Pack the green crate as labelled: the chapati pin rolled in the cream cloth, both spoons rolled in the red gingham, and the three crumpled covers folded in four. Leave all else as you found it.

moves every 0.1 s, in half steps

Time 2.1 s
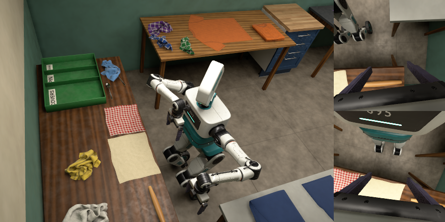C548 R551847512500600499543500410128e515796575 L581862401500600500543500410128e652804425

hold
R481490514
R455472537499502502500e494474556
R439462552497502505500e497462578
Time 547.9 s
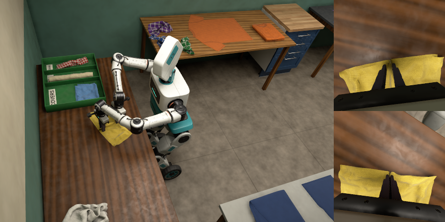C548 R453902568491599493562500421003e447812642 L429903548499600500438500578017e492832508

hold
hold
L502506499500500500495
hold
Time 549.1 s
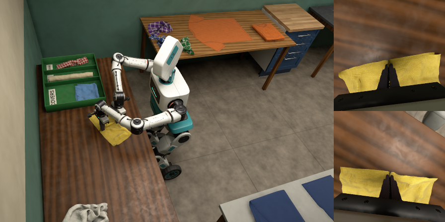C548 R453902568491599493562500421003e447812642 L429903548499600500438499578003e492832507

hold
hold
hold
hold
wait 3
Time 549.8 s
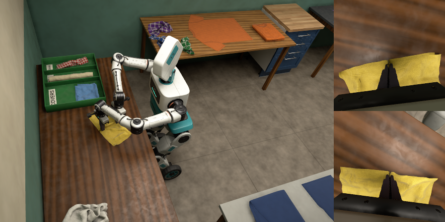C548 R453902568491599493562500421003e447812642 L429903548500600500438500578002e492832507

R500496500500498500500 L499490498500498500500
R500484500500496500500 L499476498
R500472500 L500468500e502474499
R500468500 L502468499e500478500
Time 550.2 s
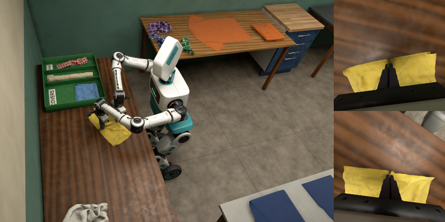C548 R453898568491599493563500423003e447811643 L429898548499600500437500578002e492829507

R500468500 L500468500e502484499
R498468501 L500468500
R498470501 L500470500
R500466500 L500466500500498500500
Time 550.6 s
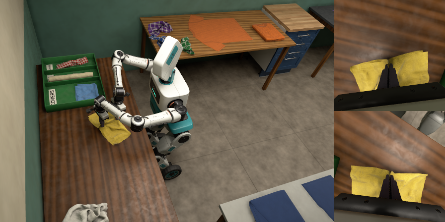C548 R453891568491599493563500422003e448807645 L429890548500600500437500578002e493826507

R496456501500498500500 L498454499501496498500
R490442501500494500500 L493442498501494498500
R488436502502492499500e509472510 L493438498501494498500
R490436501501492498500e509474508 L494436495503494497500
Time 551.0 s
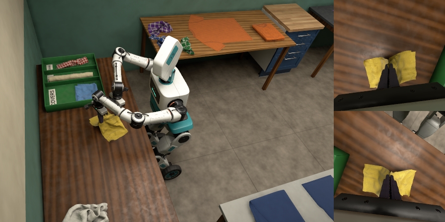C548 R451878568492599493567500425003e449803647 L428877547501600502434500575002e492821510

R490436501500494500500e509476508 L494436495503492497500
R488438502500494500500e509478508 L494438495503492497500
R488438502500494500500e510478505 L494436495503494497500
R488438502501492502500 L493440496503492497500
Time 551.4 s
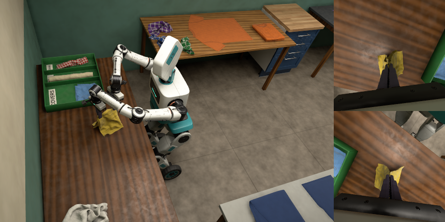C548 R448863569492599493570500429003e451797648 L426863546504600505430499571002e492814514

R481452506503484503500 L492452494504484501500
R471466509506476506500 L489466493508478506500
R467472508509474510500 L489472491511474507500
R466472506508474512500 L489472491511474509500
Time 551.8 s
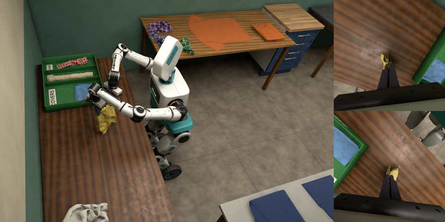C548 R442855570488599496582508443003e453795648 L424855545499599511419492558002e493811514

R467472508507474510500 L489470493509474510500
R467472508507474510500 L490470495509474510500
R464472507506474513500 L490472495509474510500e519488473
R466472506506474513500 L492472494507474510500e520486475
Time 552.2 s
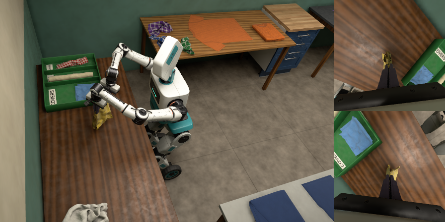C548 R434849572480598498590518461003e454793648 L422849543488598517410482539002e496808508

R466472506504476511500 L492472494507474510500e518488476
R468474506504478511500 L493474496507478510500
R478482505502486508500 L495484497504486507500
hold
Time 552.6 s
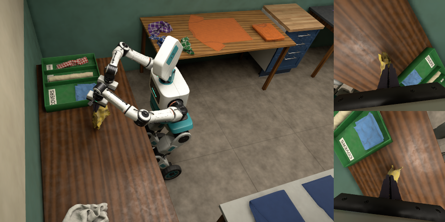C548 R429844573474597497593524474003e454792649 L421844543479596518407475526002e499806504

hold
L500500500
hold
hold
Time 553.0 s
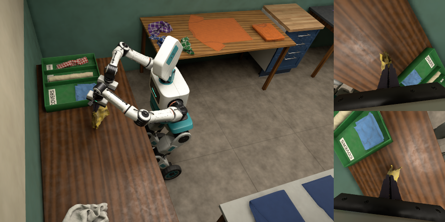C548 R429844573474597497593524474003e454792649 L421844543480596518407475526002e499806504

hold
hold
hold
hold
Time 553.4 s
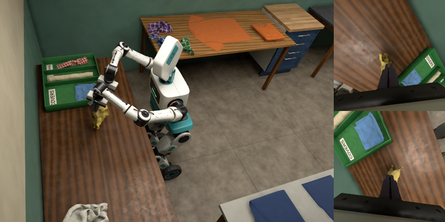C548 R429844573474597497593524473003e454792649 L421844543480596518407475526002e499806504

hold
hold
hold
hold
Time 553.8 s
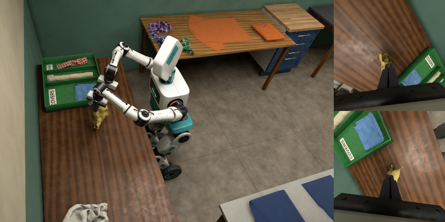C548 R429844573474597497593524473003e454792649 L421844543480596518407475526002e499806504

hold
hold
R483496499502486506500 L497494497502486506500
R466490500502472512500e502496512 L494490494504474511500
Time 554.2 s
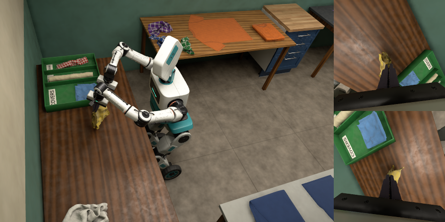C548 R426844573472596495594527481003e454792649 L420843542475595517406472519002e500806503

R462488499502470514500 L494488494504470513500
R462488499503470516500 L494488495502470514500
R460490500500470515500 L494488495500470515500
R460488498498470515500 L493488498500470513500
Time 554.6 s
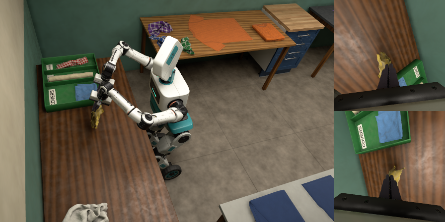C548 R417841573463592488593538503002e454793653 L419841541462592511408462497002e504806497

R461488497498470515500 L493486498500470513500
R461488495498470513500 L493488498500470515500
R462488493498470513500 L494488500498470515500e510482499
R462488493496470514500 L494488500498470513500e506478506
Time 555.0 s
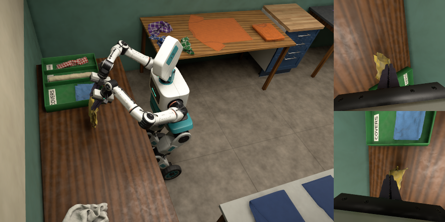C548 R409838571457588477585547523002e452795658 L417838541450587500416452477002e507803496

R462488493496470514500 L492488502496472514500
R460488493496470514500 L493490504495472512500
R462490491494470514500 L493488504495470512500
R466490492493472512500e495514525 L493488504495472512500
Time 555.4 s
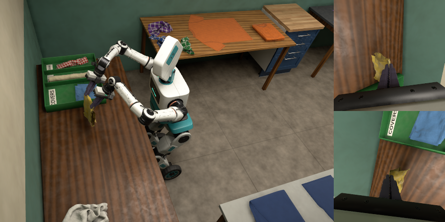C548 R401836569455582464572557540002e450799663 L416835542444581485428443461002e506799500

R478492496496484507500 L496492501496482507500
hold
hold
hold
